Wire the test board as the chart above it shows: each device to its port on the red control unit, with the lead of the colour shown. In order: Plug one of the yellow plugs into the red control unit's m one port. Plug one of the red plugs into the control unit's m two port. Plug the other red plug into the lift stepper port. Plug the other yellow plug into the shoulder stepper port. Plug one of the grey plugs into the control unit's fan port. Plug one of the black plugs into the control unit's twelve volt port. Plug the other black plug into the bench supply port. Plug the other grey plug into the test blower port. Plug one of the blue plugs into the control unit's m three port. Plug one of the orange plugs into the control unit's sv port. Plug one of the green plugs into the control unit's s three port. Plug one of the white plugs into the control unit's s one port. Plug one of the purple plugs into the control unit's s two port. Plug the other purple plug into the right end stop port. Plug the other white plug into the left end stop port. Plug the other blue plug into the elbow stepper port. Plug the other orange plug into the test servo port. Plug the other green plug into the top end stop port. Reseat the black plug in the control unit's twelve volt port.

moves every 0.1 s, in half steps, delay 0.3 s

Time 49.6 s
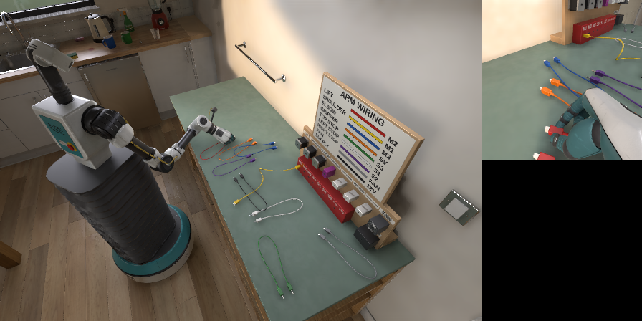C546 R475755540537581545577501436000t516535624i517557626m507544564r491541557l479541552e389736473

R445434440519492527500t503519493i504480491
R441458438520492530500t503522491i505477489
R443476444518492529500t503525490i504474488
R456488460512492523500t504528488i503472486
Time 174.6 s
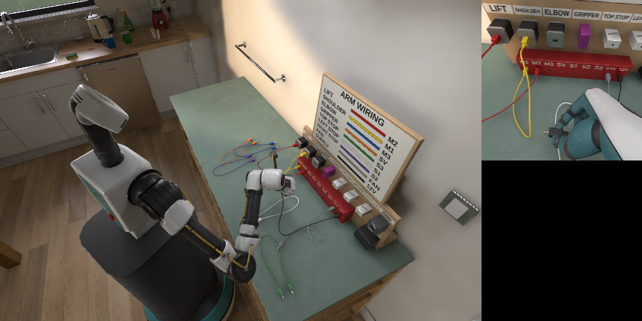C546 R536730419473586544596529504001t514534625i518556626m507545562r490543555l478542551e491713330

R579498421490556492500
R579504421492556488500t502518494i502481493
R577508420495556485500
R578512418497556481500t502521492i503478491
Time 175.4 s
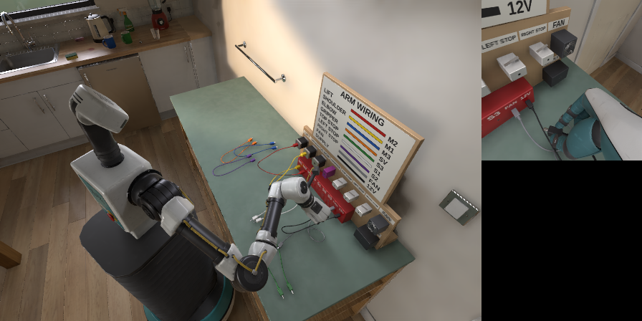C546 R574732382523590537566514426001t516534625i517556626m507545562r490543555l478542551e496700320

R563550442499540476500i506468483
R555556462500530480500
R545556486499518487500
R535548504
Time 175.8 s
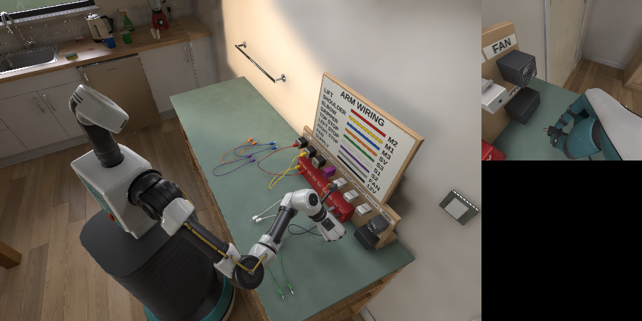C546 R588738367546585526542505409001t516534625i516555626m507545563r490543555l478542551e493711329

R521532511
R509516510
R502506505t503529487i506471485m500500499
Rt501521492i504478490
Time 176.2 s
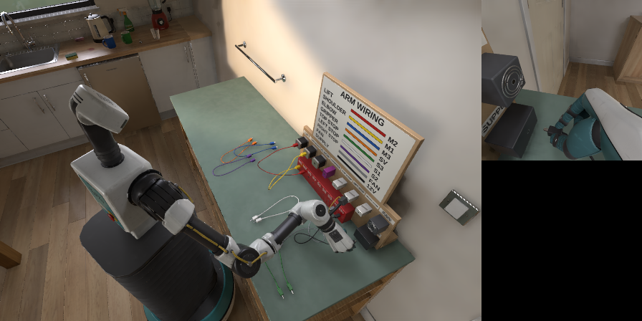C546 R597749364554582520532502405001t516534625i516556626m507545563r490543555l478542551e492717341

R497496501t501516495i503483494
hold
hold
hold
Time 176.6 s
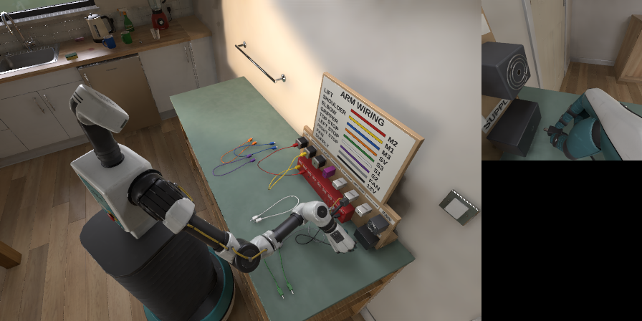C546 R599751365555581520532502405001t516534625i516556626m507545562r490543555l478542551e492718343

hold
R498494499
hold
hold
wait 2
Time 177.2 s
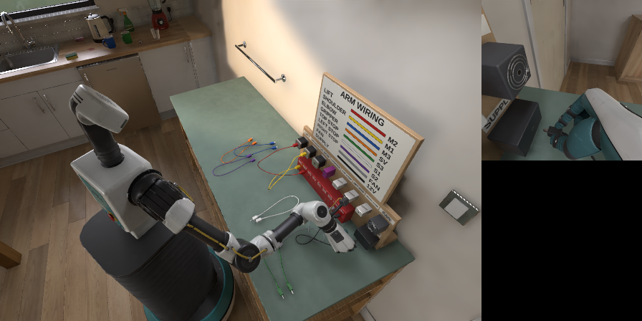C546 R599751365555581520532502405002t515533625i516556626m507545562r490543555l478542551e492718342

R505498504498504499500
R511500509498506499500
R513502514498506499500
R514502513
R511498509499502497500
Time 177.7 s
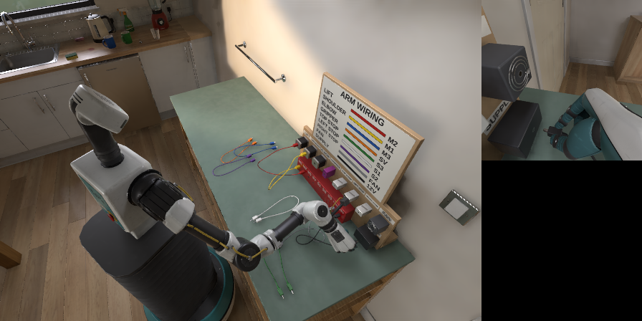C546 R600751365555581518530501405002t515533625i516556626m507545562r490543555l478542551e493718346

R508496506
R504496502
R504494502
R501496503
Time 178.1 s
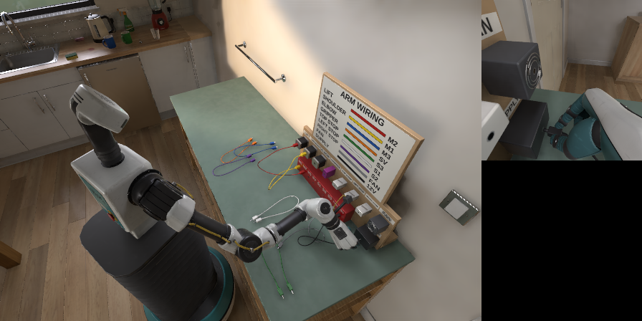C546 R603752367556581517528500404002t515533625i516556626m507545562r490543555l478542551e494718352

R499496502t502519494i503481492
Rt503522492i504478490
Rt503525491i505475489
Rt503522492i504479491
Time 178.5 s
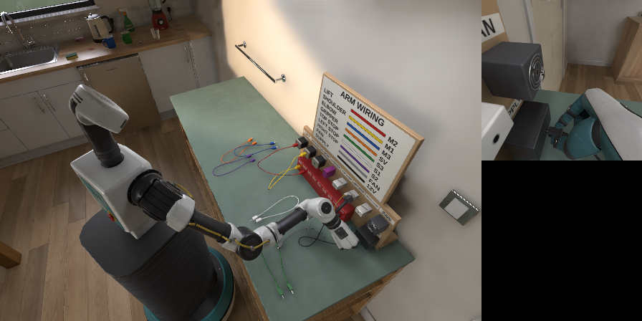C546 R604752367556581517528500404002t514534625i516556626m507545562r490543555l478542551e494718353

R499496502t503526490i505475488
R504496506t504524491i505476489
R508496508t503520493i504480491
R507496509t504523492i504477490
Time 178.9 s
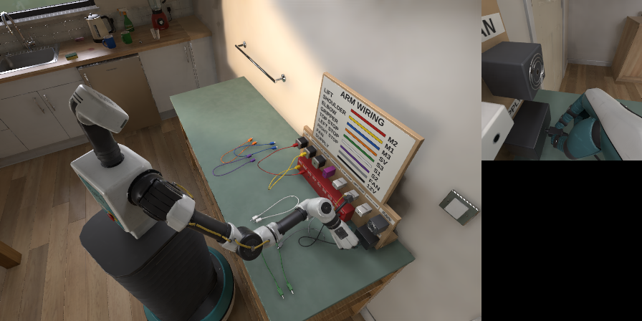C546 R604752367556581517528500404001t514534625i516556626m507545562r490543555l478542551e494718353

R507498509t505526490i505474488
R509500510t506528488i506471486
R511498511t506530487i506468483
R511498511t508531486i507466482
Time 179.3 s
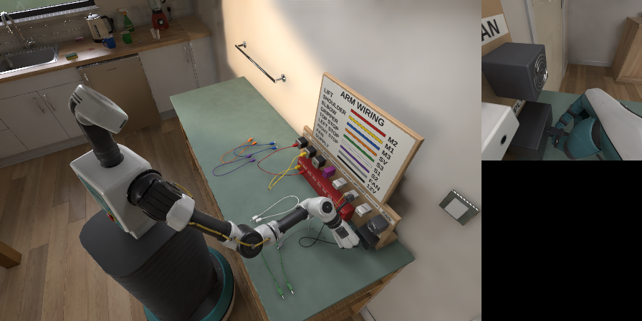C546 R605752368556581516528500404001t513535625i516556626m507545562r490543555l478542551e495717355

R507498509i507467482
hold
hold
R501498507500498500500t506524491i505474488
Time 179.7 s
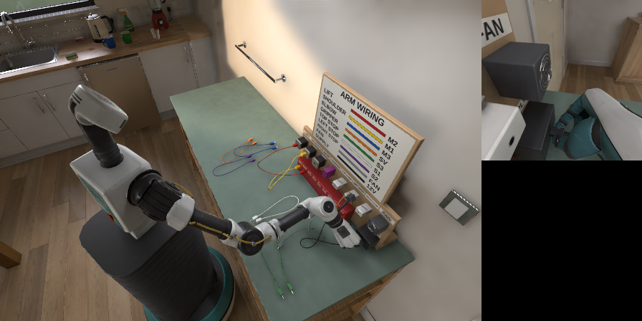C546 R606752368556581516528500404000t512536624i516556626m507545562r490543555l478542551e496716357

R498498506t502508498i502491497
R498498506t500499500i500501500
R496498505t500497500i500503500
Rt500494500i499504500
Rt501490500i499509498m500499505r500498504l500498504
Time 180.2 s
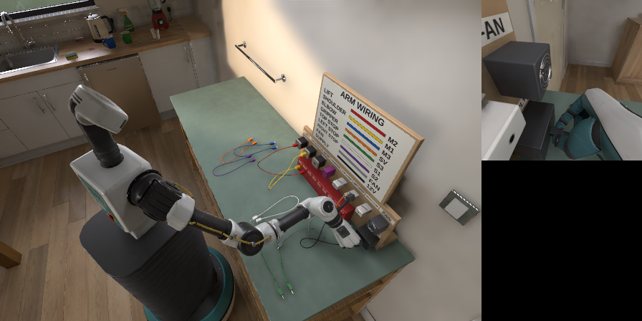C546 R606752369556581516529499404001t513535624i516559627m507545562r490543555l478542551e496717357

Rt502494500m500499504l500499503
Rm500499508r500498507l501498506
Ri500501500m500500503r500499504
Ri500498500l500500503
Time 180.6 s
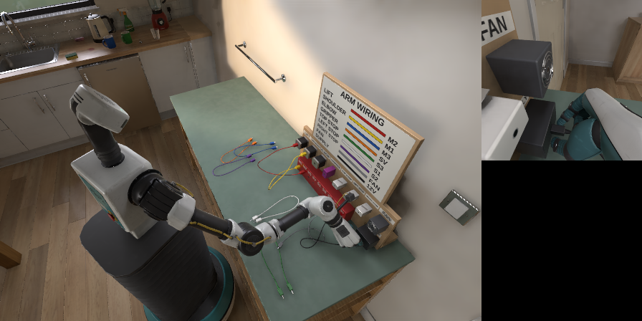C546 R606752369556581517529500404013t513527624i515567625m507544566r490541558l478540553e496717357

Rm499500502r500500502l500500502
Ri500498500r500500502
R496494498t501499500i500500501r500500502l501499502
R494492498m500500502r500500502
R493486497m500500502r500500502
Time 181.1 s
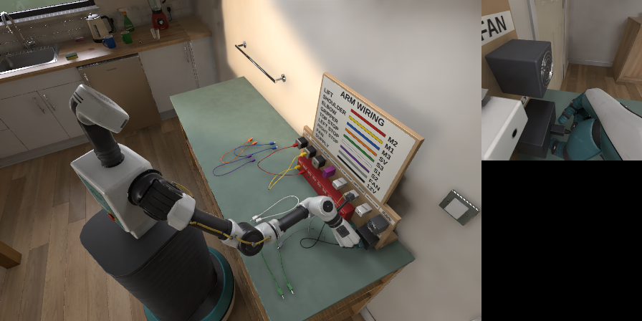C546 R606752369556581516529500404013t514527624i515567625m506543570r490540564l478539558e496717357

R486476496i500500499m500500502
R477464493m500500502
R465452490499498502500
R460444487499494508500
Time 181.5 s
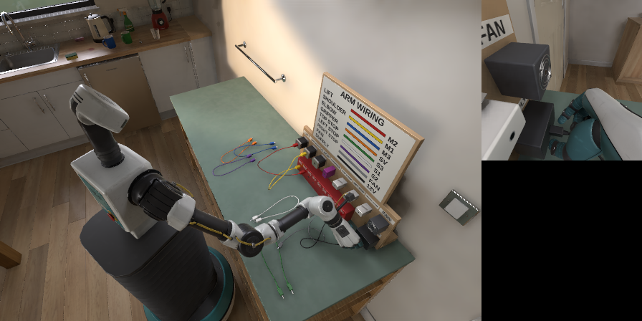C546 R604749369556581517529500404014t515526624i515568626m506543573r490540566l479539559e495717355

R456448492495484517500
R455460498491474527500
R457476504490464535500
R459484509489458541500
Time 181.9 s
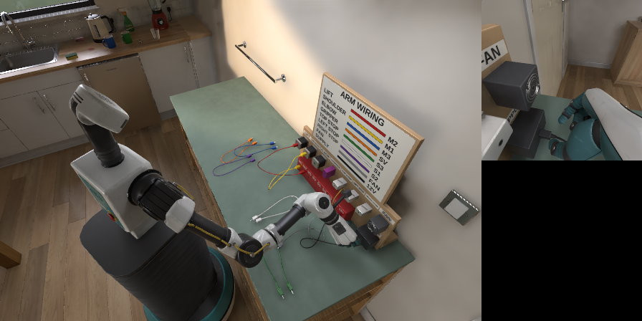C546 R597741367551584518533500406015t515526624i515568625m506543574r490540566l479539559e495715343

R463488510489454541500
R464488513489452541500
R465490511491450537500
R464490513493450536500
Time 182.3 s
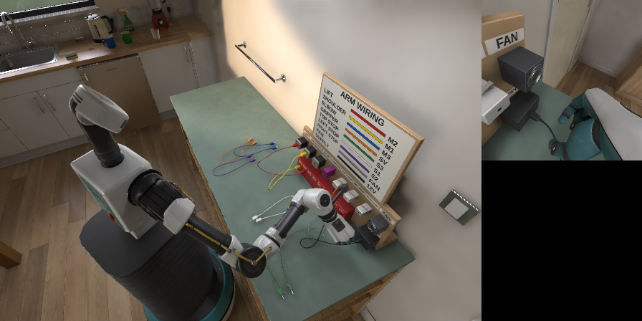C546 R587738369517596522561507421015t515526624i515568625m506543574r490540566l479539559e497708334

R463492510495448533500
R464490513498448532500
R462492512498446530500
R463492515501446529500
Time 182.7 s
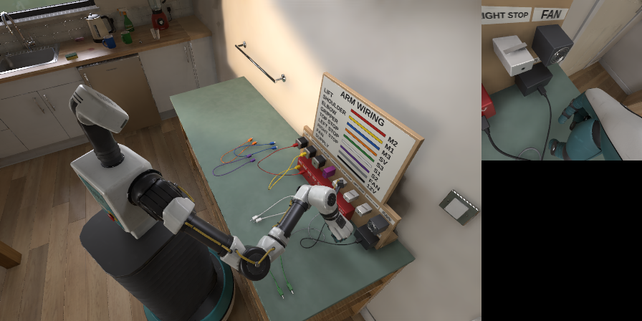C546 R579737371485597517582522447015t515526624i515568625m506543574r490540566l479539559e500701329

R464492513502444527500
R461494514503444525500
R462494512505444524500
R461494514508442523500
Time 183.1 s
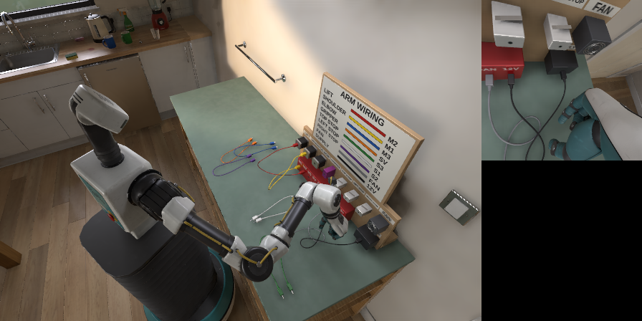C546 R571736374463592509590538477015t515526624i515568625m506543574r490540566l479539559e502697327

R461494514509442519500
R460496513510442517500
R460496513512442518500
R461496514515444517500
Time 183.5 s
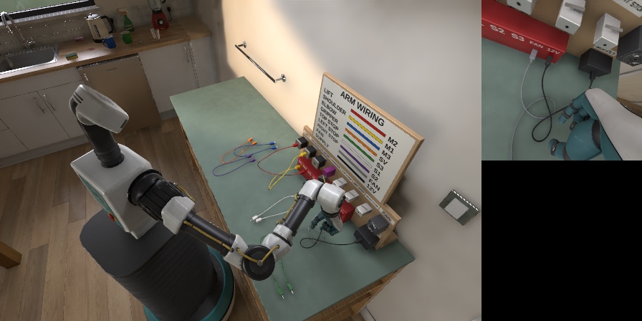C546 R563735376448585494584552516015t515526624i515568625m506543574r490540566l479539559e503695327

R461498514515444515500
R460498512516444513500
R458498513519444512500
R458498513521442511500
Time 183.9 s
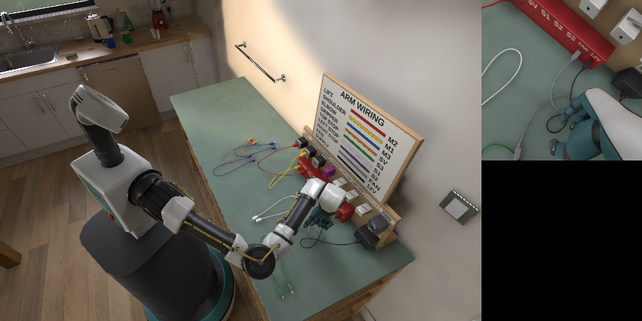C546 R555735379444580478560557556015t515526624i515568625m506543574r490540566l479539559e503695328

R459498511523444512500
R459500511526444511500
R459500511527446509500
R461500510525450508500
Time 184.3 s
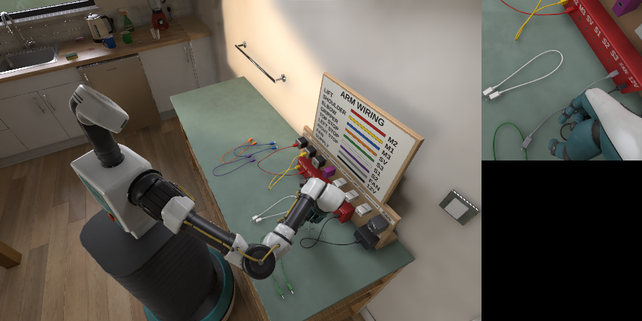C546 R548735381448580469531551580015t515526624i515568625m506543574r490540566l479539559e503695328

R474498506517468505500
hold
hold
hold
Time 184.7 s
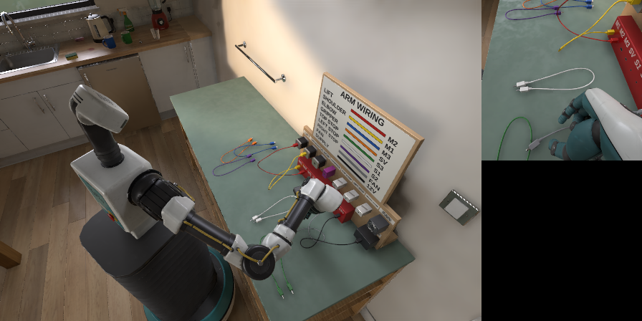C546 R541736383455583467499537593015t515526624i515568625m506543574r490540566l479539559e503695327

R483500504511480505500
R468502508523458507500
R459504509530448506500
R459502509534450506500
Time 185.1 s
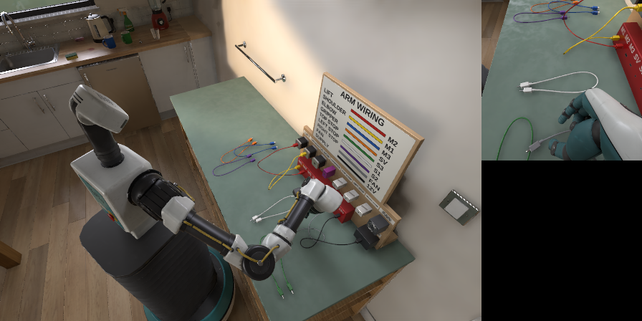C546 R539737383456584467490532594015t515526624i515568625m506543574r490540566l479539559e503695328

R461502505534454506500
R467500506530460506500
R474500504523470503500
R483498504514482502500
